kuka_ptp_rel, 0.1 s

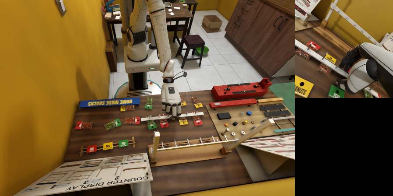R joints -23 19 132 53 -32 -18, 613 166 31, 27 -1 -96, 96 -2 27, 36, tips 21 39 176, 33 97 177, 9 97 178, -14 58 88, -31 56 80. Torso joints 473. Base. Camera 1013 -53 743, -60 9 -79, 14 99 1

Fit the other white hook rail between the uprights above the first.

PTP_REL {A1 0.59, A2 0.08, A3 -2.23, A4 7.51, A5 4.16, A6 -10.14}
GRIP(35.0)
SET_index({index_x 0.9, index_y -4.5, index_z 0.6})
SET_ring({ring_x 0.0, ring_y -0.7, ring_z 1.0})
SET_little({little_x 1.2, little_y -0.3, little_z 1.8})
